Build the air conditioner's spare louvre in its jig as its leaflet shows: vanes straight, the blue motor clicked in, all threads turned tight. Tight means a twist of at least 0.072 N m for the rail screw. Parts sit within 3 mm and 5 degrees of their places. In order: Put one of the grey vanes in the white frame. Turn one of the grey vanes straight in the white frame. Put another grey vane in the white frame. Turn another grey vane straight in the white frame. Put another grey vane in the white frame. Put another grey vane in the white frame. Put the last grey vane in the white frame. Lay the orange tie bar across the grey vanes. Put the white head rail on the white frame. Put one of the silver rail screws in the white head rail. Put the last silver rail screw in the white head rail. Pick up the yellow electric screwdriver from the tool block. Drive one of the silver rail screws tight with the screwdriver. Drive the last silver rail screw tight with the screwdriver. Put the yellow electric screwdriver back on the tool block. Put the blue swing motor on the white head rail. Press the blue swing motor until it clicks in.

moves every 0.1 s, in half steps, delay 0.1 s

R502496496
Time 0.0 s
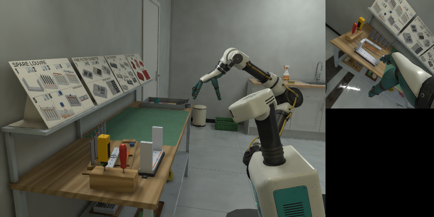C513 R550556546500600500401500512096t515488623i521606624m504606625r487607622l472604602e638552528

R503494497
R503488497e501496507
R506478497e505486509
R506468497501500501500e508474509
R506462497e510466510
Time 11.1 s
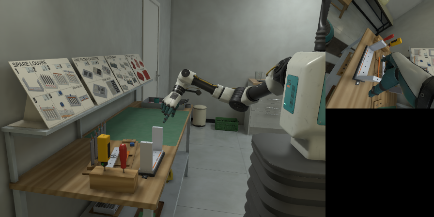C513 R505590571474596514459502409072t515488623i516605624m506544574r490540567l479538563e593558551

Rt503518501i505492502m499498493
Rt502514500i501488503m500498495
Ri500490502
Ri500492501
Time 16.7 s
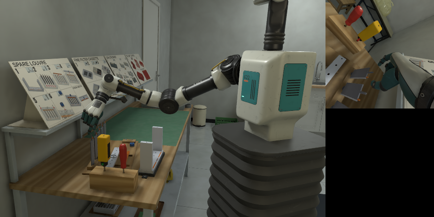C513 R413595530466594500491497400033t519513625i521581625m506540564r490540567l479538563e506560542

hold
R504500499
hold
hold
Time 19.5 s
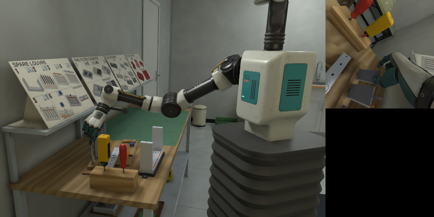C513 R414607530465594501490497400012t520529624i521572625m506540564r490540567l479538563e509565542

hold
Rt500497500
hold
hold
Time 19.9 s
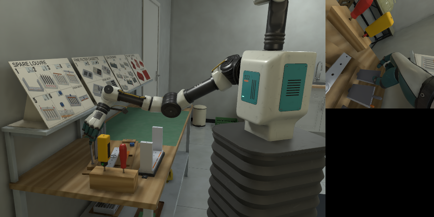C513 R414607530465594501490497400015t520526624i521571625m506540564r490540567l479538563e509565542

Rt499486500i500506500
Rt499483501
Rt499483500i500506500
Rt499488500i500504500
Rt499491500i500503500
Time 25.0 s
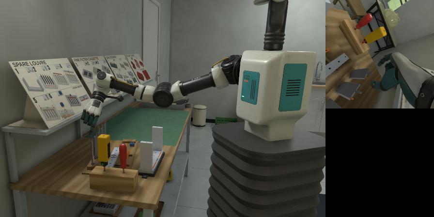C513 R413594530466594493515498401033t519512625i521580625m506540564r490540567l479538563e500552538

R507508499
R504504499
hold
hold
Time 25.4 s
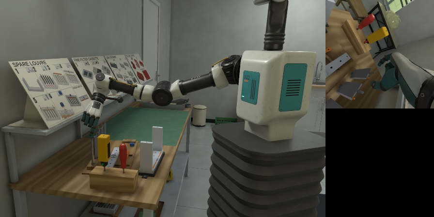C513 R413596531466594493517498401033t519512625i521580625m506540564r490540567l479538563e499550537

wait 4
R506496497
R506500497500498500500
R507514499
R509530497501498501500
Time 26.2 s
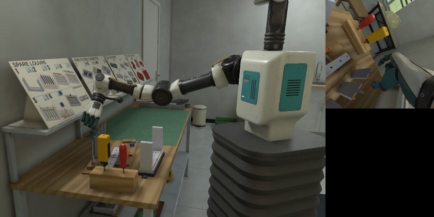C513 R414597531467594492518498402033t519512625i521580625m506540564r490540567l479538563e498549536

R509540497
R506540497
R504530499
R504520499
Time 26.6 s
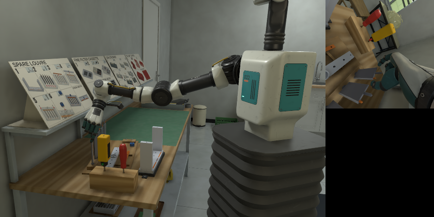C513 R414606531466594493518499402033t519512625i521580625m506540564r490540567l479538563e497549535

R506508497
hold
hold
hold
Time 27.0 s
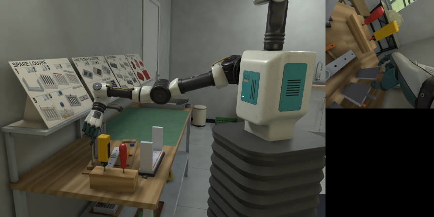C513 R414607531466594493518499402033t519512625i521580625m506540564r490540567l479538563e497547534

hold
Rt501504500i500495500
Rt501513500i500496501
Ri500496501
Rt501509500i500495500
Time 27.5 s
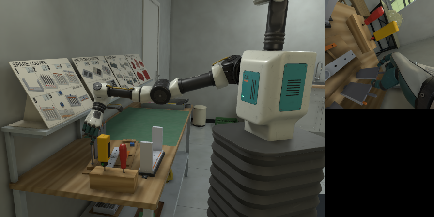C513 R414607531466594493518499402025t520519625i521577626m506540564r490540567l479538563e497547534

Rt500511499
Rt500513498i500492499
Rt499514498
Rt499514498
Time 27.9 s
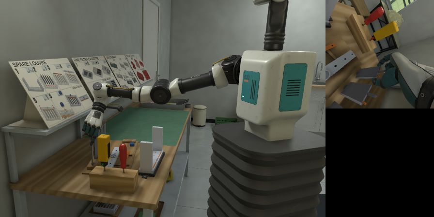C513 R414607531466594493518499402022t519522625i522579626m506540564r490540567l479538563e497547534

Rt499514498
Rt499513498
hold
hold
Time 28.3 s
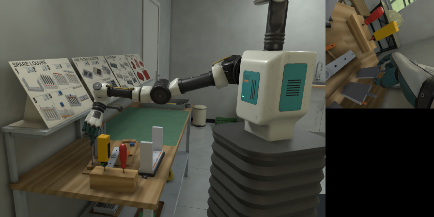C513 R414607531466594493518499402021t517524626i522580626m506540564r490540567l479538563e497547534

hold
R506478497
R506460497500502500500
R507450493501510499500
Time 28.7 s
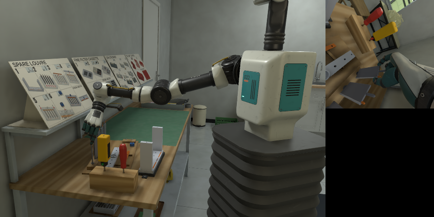C513 R413604530466594493517499402021t516524626i522580626m506540564r490540567l479538563e498550535

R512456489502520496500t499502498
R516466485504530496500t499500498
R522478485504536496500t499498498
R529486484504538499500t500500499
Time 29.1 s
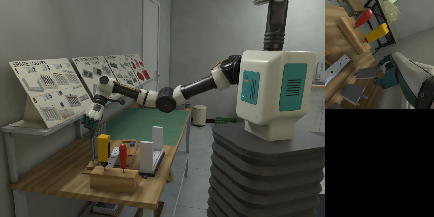C513 R415598529468595500502501400016t515525624i522572626m506540564r490540567l479538563e503558539

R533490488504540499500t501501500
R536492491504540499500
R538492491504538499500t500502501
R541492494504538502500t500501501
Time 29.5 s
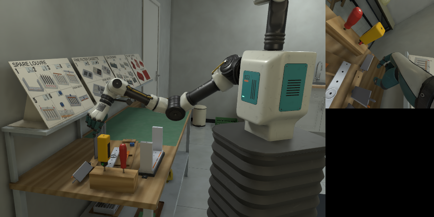C513 R422596527471595512475504403015t516526624i521571625m506540564r490540567l479538563e514569545

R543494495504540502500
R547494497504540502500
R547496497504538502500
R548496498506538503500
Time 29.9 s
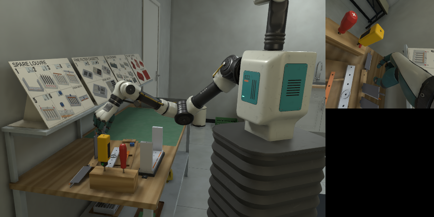C513 R432596527475594524446507416014t515526625i521571625m506540564r490540567l479538563e526577551

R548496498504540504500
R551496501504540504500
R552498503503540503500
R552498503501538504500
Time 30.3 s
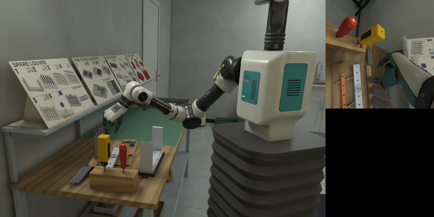C513 R442596528480593532425507434014t515526625i521571625m506540564r490540567l479538563e535583552

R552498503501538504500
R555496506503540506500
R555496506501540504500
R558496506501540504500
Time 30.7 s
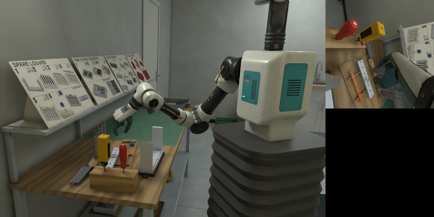C513 R453595529486592537410504457014t515526625i521571625m506540564r490540567l479538563e543589549

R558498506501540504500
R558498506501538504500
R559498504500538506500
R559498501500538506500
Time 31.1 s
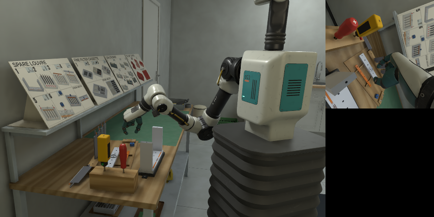C513 R463595531493592539402501480014t515526625i521571625m506540564r490540567l479538563e549593544

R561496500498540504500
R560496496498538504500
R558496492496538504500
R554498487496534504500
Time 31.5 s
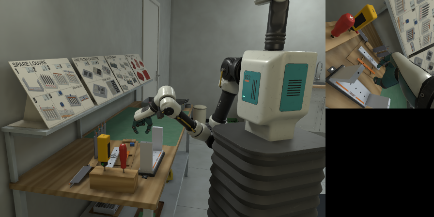C513 R477595531500593538401496511014t515526625i521571625m506540564r490540567l479538563e559600529

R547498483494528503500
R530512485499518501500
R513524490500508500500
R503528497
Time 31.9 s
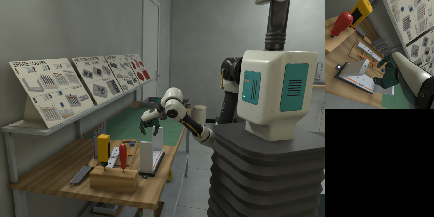C513 R484597528503593536403494524014t515526625i521571625m506540564r490540567l479538563e564602519

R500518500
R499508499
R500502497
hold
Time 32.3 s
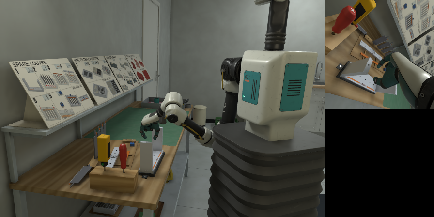C513 R484600529504593535403495525014t515526625i521571625m506540564r490540567l479538563e568602519

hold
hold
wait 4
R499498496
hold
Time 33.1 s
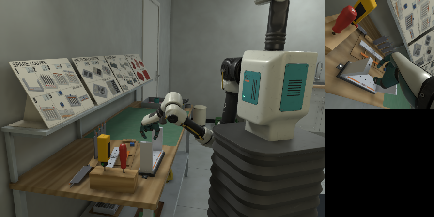C513 R484600528504593535403495524014t515526625i521571625m506540564r490540567l479538563e568602519

hold
hold
R497464500t500487500i495509500m501503510r500500499l500500498
R494430500
R497418497i495508500
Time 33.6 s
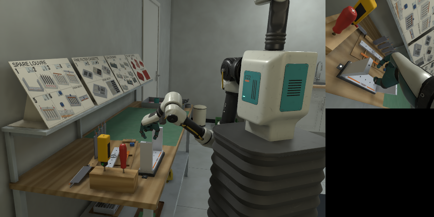C513 R484599529504593536403495524017t515524625i521572625m506541566r490540567l479538563e566602519

R502430493i497503500l500500499
R504450493l500501499
R504466496i499500500
Rl500501499
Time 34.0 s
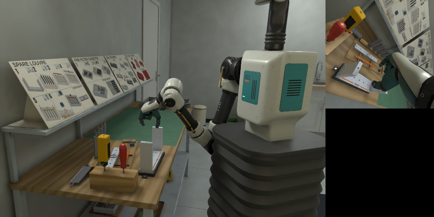C513 R483585528504593535403494524033t515514625i515580626m507543574r490540566l479538561e554600515

R501492499
hold
hold
B501500501
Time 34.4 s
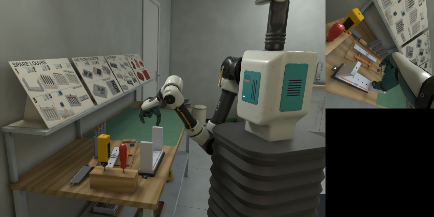C513 R484583528504593536403495524033t515513625i515580626m507543574r490540566l478539560e552600515

B504504508
B510512520
B517521535
B524528548
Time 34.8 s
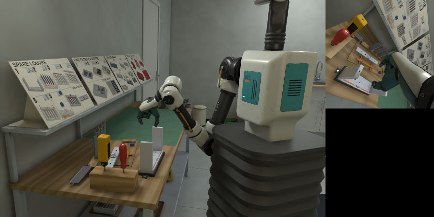C513 R481583522502594535402494521033t515513625i515580626m507543574r490540566l478539560e550600511

B530535559
B534541568
B536544574
B536544575
